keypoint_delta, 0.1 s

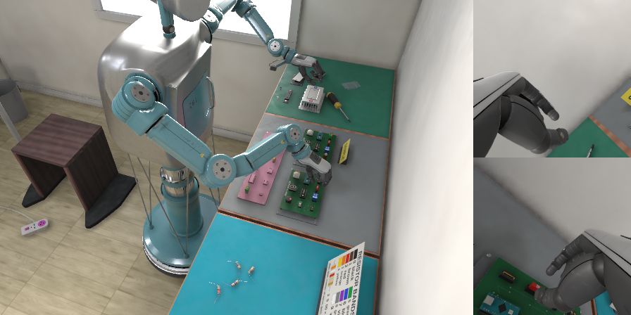R 284 974 829, 10 99 -5, 88 -11 -47, 12, tips 15 28 124, 16 67 125, 6 44 74. L 329 858 1277, 53 80 -30, -69 60 39, 7, tips 15 -31 124, 15 -63 125, 6 -44 74. Base. Camera 1020, 0 72 70, 100 0 0

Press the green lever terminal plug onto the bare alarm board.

R487494498502499497498501509t500500500i499500500m500500500 L500500500497503502503497498t500499500i500500500m500500500 B500500500
